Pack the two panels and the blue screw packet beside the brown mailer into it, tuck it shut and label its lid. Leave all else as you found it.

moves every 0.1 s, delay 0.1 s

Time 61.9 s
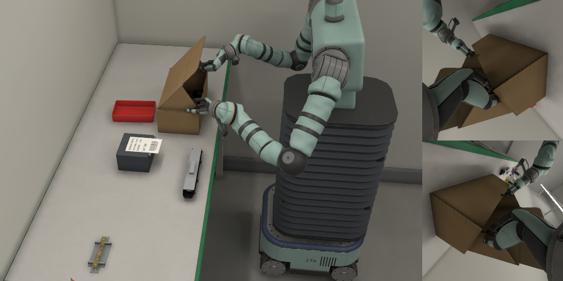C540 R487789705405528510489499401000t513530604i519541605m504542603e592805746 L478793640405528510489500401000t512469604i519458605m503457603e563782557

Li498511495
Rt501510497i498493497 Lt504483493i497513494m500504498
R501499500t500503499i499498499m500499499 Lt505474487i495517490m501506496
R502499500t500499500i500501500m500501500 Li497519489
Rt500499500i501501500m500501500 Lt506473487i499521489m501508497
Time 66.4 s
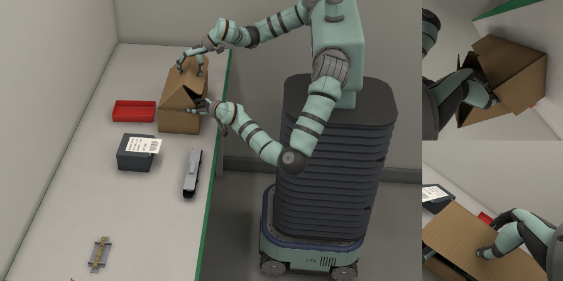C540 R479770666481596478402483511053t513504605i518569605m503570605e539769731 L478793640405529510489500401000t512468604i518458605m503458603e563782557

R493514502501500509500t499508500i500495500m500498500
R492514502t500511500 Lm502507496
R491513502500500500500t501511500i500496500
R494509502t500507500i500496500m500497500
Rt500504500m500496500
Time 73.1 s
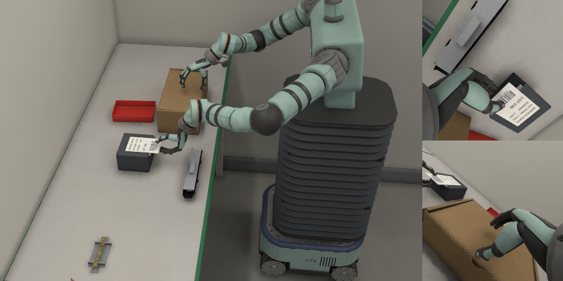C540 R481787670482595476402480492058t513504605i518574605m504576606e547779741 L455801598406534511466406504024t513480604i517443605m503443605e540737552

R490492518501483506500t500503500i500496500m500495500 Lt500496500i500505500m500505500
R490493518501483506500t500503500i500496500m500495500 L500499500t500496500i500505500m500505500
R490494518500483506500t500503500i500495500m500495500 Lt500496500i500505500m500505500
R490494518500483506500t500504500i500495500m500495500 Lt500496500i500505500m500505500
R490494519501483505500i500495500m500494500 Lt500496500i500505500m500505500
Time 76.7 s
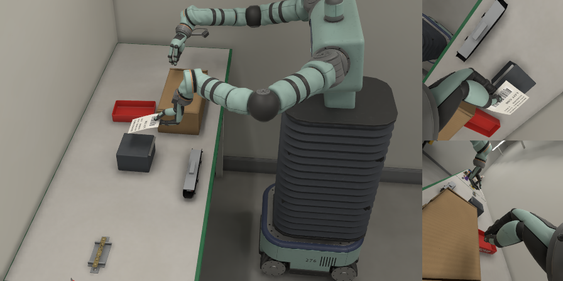C540 R463778697482591463456459420000t512534604i518542605m504541605e545761762 L455777607410541511459409504000t513467604i517458605m504458605e536725556

Ri500498499 L508484548499500493500
L510482547499500494500
L512483546500500495500
L513484545500500496500
L514486546500500497500
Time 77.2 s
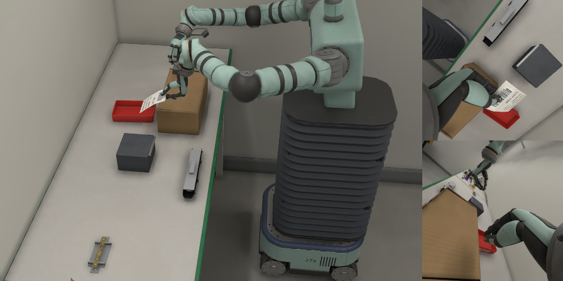C540 R463778697482591463456459420000t512534604i518542605m504541605e545761762 L459770633416553510447415505000t513467604i517458605m504458605e524721573

Ri499497499 L516490546499500498500e487489536
L518494546499500498500
L518496545
L518499544500501499500
L518501540500501498500
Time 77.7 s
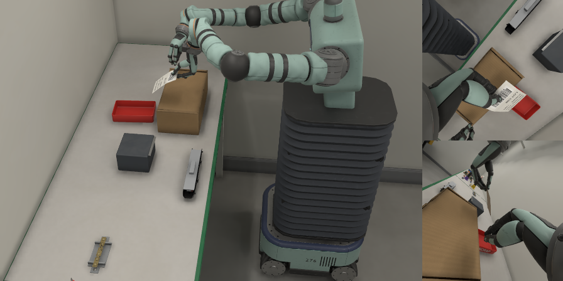C540 R463779697482591463456458420000t512534604i518542605m504541605e545762762 L468766658418557509443418506000t513467604i517458605m504458605e518715592

L515501531
L510501521501500499500
L506500511
hold
hold
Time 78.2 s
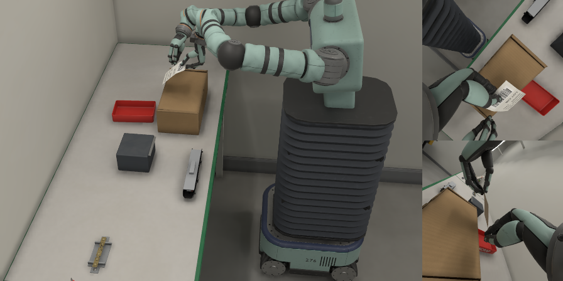C540 R463778698482591463456458420000t512534604i518542605m504541605e545762762 L474767674420559509441419506000t513467604i517458605m504458605e516715605

Rt500503499
hold
hold
L500498498
hold
hold
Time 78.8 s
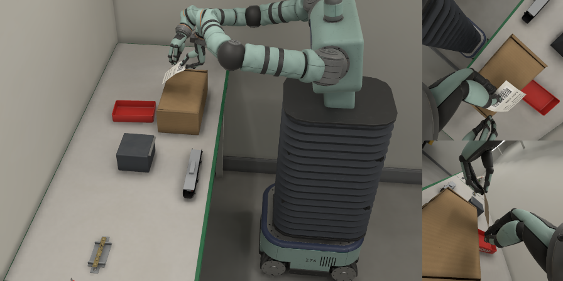C540 R463778697482591463456458420000t512534604i518542605m504541605e545762762 L474767673420559510441419506000t513467604i517458605m504458605e516715605

hold
L505508499
L509517498
L512520498
R501499498 L513521498499500500500
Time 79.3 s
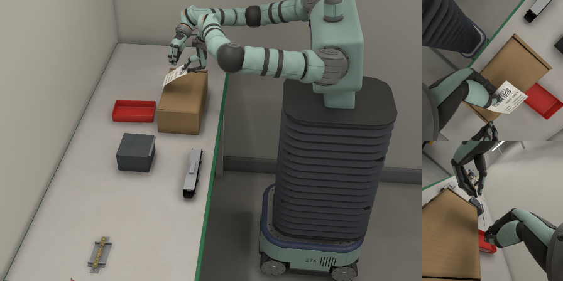C540 R463779697482591463456458420000t512534604i518542605m504541605e545762762 L476772673420559510441419506000t513467604i517458605m504458605e516717604

R501502488 L512520498
R500505477 L512519498
R500508470500500501500 L510517498
R500509465 L508516498
R500511465500500501500e492503479 L507514498
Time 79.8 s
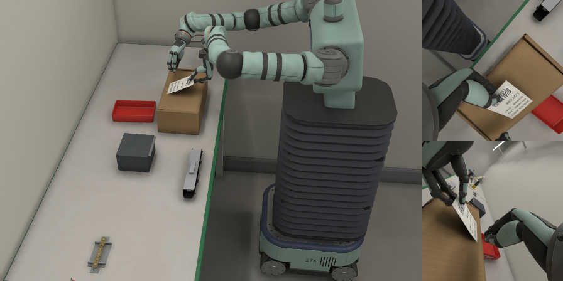C540 R463782687481591462457458420000t512534604i518542605m504541605e543763757 L482783672420559509441419507000t513467604i517458605m504458605e515723603

R500512470 L506510499
R500514479500500501500 L504505500
R501515488t501504499
R501512495
R501508498
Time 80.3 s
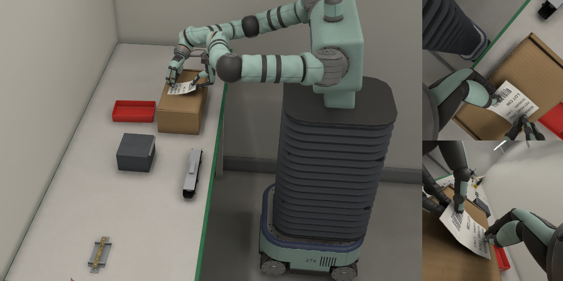C540 R462790675481591462457458420000t512534604i518542605m504541605e541766749 L484788672420559509441419507000t513467604i517459605m504458605e515726603

Rt501503499
Rt501506498i500495498m500498499
Rt501508496i499492497m500497498
R501502499
Rt501507497i499493497 Lt502492498i500504499m500502499
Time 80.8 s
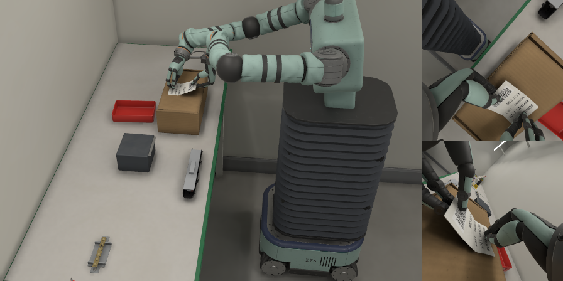C540 R462791675480591462457458420000t512537603i518542606m503541604e541767748 L484788672420559509441419507000t513467604i517459605m504458605e515726603

Lt501497499i500501499m500501499
Rt501506497 Lt500501500i500499500m500499500
Lt500501500i500498500m500499500
Ri500494498 Lt500501499i500497500m500498500
Rt501505498 Lt500502499i500493501m500497500
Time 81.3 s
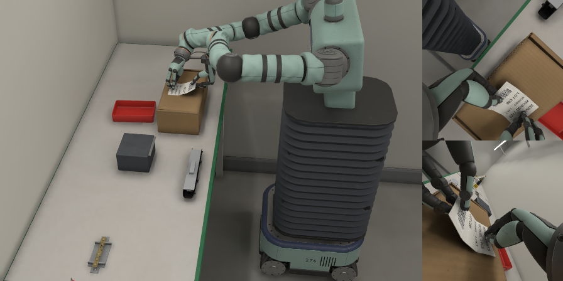C540 R462792675480591462457458420000t512537602i518542605m503541604e541767748 L484788672420559509441419507000t513470605i517459605m504457605e515726603

Ri499495498 Lt500505500i500489501m500492500
Lt500509500i500482500m500489500
Ri499496498 Lt500506500i501482498
Lt500503500i501486496m500494500
R501500500i499495498 Li501498499
